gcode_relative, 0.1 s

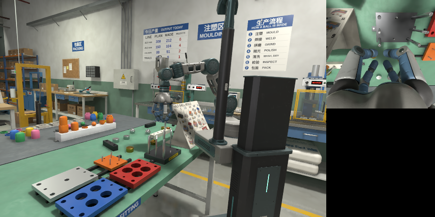R 198 382 991, -1 2 -100, 4 100 2, 27, tips 0 -23 157, 23 0 157, 0 23 157, -23 0 157. Base. Camera -813 650 1207, 96 -26 -15, -25 -97 5

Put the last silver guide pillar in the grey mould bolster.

G91 G1 X17.9 Y13.0 Z-0.8 A-0.3 B-0.4 C0.0 S28.0
